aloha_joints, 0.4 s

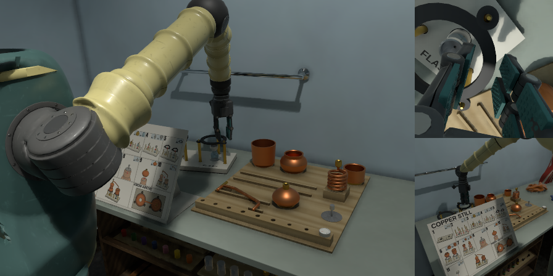R joints 116 -4 28 67 -29 -55 -15, 900 42 887, 0 -1 -100, 76 -65 1, 32. Torso joints 620. Camera -267 -781 1397, 74 58 -34, 60 -80 -6
[2.029, -0.066, 0.486, 1.175, -0.511, -0.966, -0.261, 0.29, 0.620]

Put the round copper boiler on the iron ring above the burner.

[2.054, -0.049, 0.494, 1.181, -0.511, -0.989, -0.297, 0.65, 0.620]
